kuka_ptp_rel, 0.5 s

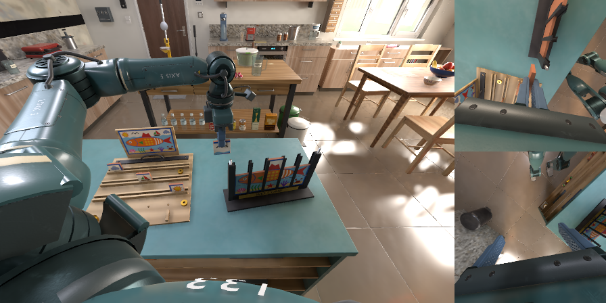R joints 135 60 -99 120 -55 104 -117, 320 -240 418, 0 0 -100, 0 100 0, 110. L joints 105 61 -101 104 -83 91 -4, 448 307 258, 0 1 -100, -72 -69 -1, 7. Torso joints 496. Base. Head 34 40. Camera 100 48 584, 63 43 -64, 56 -83 0

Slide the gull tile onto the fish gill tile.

R: PTP_REL {A1 0.03, A2 -0.10, A3 0.02, A4 0.00, A5 0.05, A6 -0.01, A7 0.09}
L: PTP_REL {A1 -3.37, A2 -19.14, A3 2.13, A4 -11.89, A5 1.18, A6 -1.41, A7 8.35}
L: GRIP(0.0)
